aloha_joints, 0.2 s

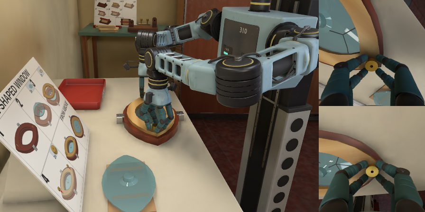R joints 33 66 -40 132 72 -100 162, 355 -248 57, 0 0 -100, -29 -96 0, 17, tips 19 -16 131, 19 16 131, -19 16 131, -19 -16 131. L joints 82 25 -92 106 -98 87 -159, 406 33 57, 0 0 -100, -50 86 0, 16, tips 18 16 131, 19 -16 131, -19 -17 131, -19 16 131. Torso joints 665. Base. Camera 686 822 493, -31 -86 -40, -94 33 3
[1.439, 0.444, -1.603, 1.852, -1.715, 1.521, -2.771, 0.14, 0.018, 0.016, 0.131, 0.019, -0.016, 0.131, -0.019, -0.017, 0.131, -0.019, 0.016, 0.131, 0.573, 1.151, -0.703, 2.303, 1.253, -1.737, 2.820, 0.15, 0.019, -0.016, 0.131, 0.019, 0.016, 0.131, -0.019, 0.016, 0.131, -0.019, -0.016, 0.131, 0.665, 0.000, 0.000, 0.000]

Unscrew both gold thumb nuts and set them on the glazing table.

[1.441, 0.440, -1.604, 1.845, -1.712, 1.522, -2.806, 0.14, 0.018, 0.016, 0.131, 0.019, -0.017, 0.131, -0.019, -0.017, 0.131, -0.019, 0.017, 0.131, 0.571, 1.149, -0.703, 2.304, 1.248, -1.739, 2.851, 0.15, 0.018, -0.017, 0.131, 0.019, 0.017, 0.131, -0.019, 0.016, 0.131, -0.019, -0.017, 0.131, 0.665, 0.000, 0.000, 0.000]
